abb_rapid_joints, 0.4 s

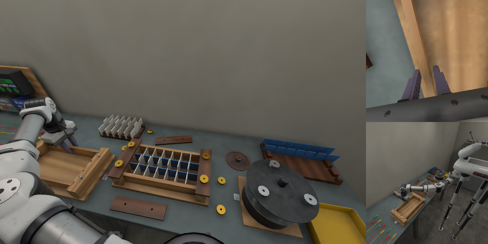R joints -86 95 91 49 85 93 -54, 571 596 918, 0 0 -100, -100 0 0, 26. Torso joints 607. Base. Camera 254 16 1410, 77 15 -63, 19 -98 0
MoveAbsJ [-85.6,95.3,90.8,49.1,85.5,93.0,-53.6], vmax, fine, tool0;
g_MoveTo 26.2;
Set_torso [607.4];
Set_base [0.0,0.0,0.0];

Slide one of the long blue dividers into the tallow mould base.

MoveAbsJ [-84.9,98.4,89.6,47.7,84.0,96.1,-53.1], vmax, fine, tool0;
g_MoveTo 18.2;
Set_base [0.0,0.3,0.0];
